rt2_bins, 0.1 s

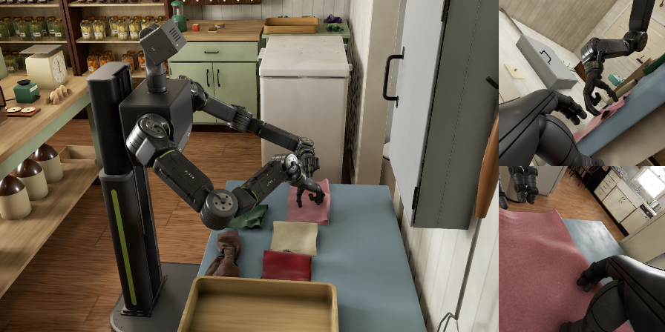R 559 -49 773, 0 0 -100, 91 42 0, 50, tips 13 8 105, 20 70 105, 6 70 105, -8 34 55, -18 33 49. L 554 144 763, 14 -78 -62, -11 61 -79, 54, tips 12 -6 105, 20 -72 106, 5 -73 105, -8 -34 56, -18 -33 49. Base. Camera 561 -1469 1675, -13 87 -47, 99 13 -3

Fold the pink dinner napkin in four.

0 128 130 128 128 128 128 97 128 128 128 128 128 128 128 128 128 128 128 128 128 128 128 128 128 128 128 128 128 83 128 128 128 128 128 128 128 128 128 128 128 128 128 128 128 128 128 128
